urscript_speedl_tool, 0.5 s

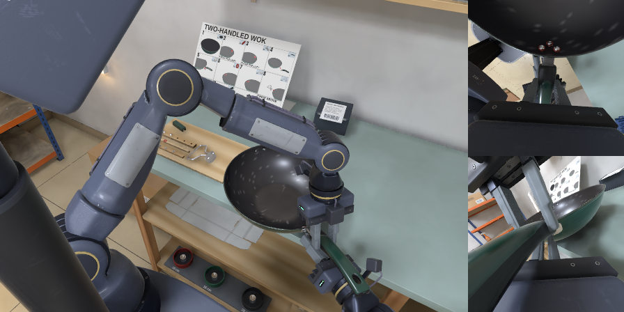R 180 681 448, -48 0 88, 81 39 44, 7. L 205 637 422, 10 96 -26, 94 0 34, 31. Base. Camera 746, 0 67 74, 100 0 0

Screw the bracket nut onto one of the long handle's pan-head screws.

speedl(in_tool([0.001, 0.000, 0.006, 0.00, -0.01, -0.01]), a=5) # right
rq_move(245) # right
speedl(in_tool([0.000, 0.000, 0.000, 0.00, 0.00, 0.00]), a=5) # left
rq_move(252) # left
set_base([0.000, 0.000, 0.000])
